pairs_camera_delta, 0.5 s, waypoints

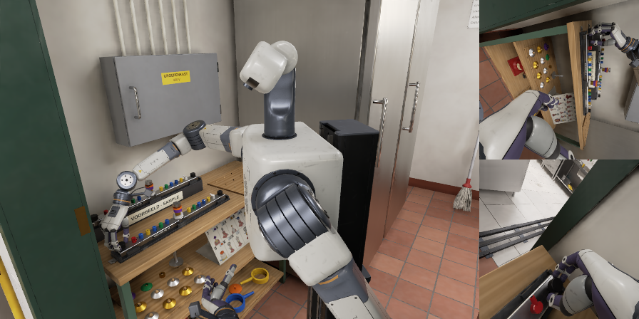R -422 299 1020, 5 94 35, -32 34 -88, 27, tips 16 25 125, 24 67 125, 5 67 125, -10 42 56, -22 42 51. L -56 342 851, 21 -57 79, 64 -53 -56, 96, tips 15 12 123, 21 -106 124, 4 -106 125, -13 -107 122, -28 -104 102. Base. Camera 662, -4 -94 -34

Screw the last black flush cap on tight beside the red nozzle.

R: position x=+0 y=+0 z=+0 rotation rx=-3.2 ry=-58.7 rz=-21.1 grip=+1 thumb thumb_x=-1 thumb_y=+0 thumb_z=+0 index index_x=-1 index_y=+0 index_z=+0 middle middle_x=+1 middle_y=+1 middle_z=+0 ring ring_x=+0 ring_y=-2 ring_z=+7 little little_x=+1 little_y=-3 little_z=+8 | L: position x=+0 y=+0 z=+0 rotation rx=+0.0 ry=+0.0 rz=+0.0 | base forward=+0 left=+0 turn_left=+0.0
